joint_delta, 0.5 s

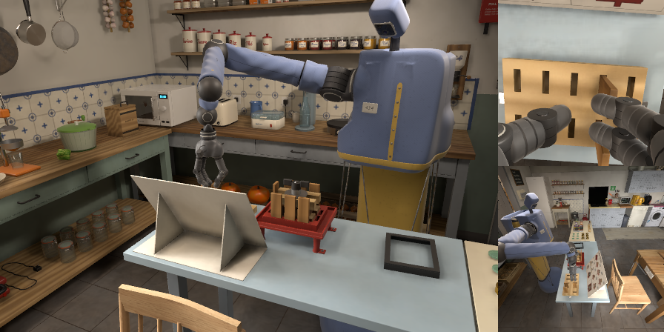R joints 125 61 -133 111 -74 11 -146, 671 -486 993, 0 1 -100, 19 -98 -1, 18, tips 0 -21 177, 15 19 178, -15 19 178. Torso joints 710. Base. Camera 1665 417 1520, -76 -55 -33, -58 81 -3

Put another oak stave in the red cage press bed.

R473513488466521477457501t500500500i500500500m500500500 B500500500
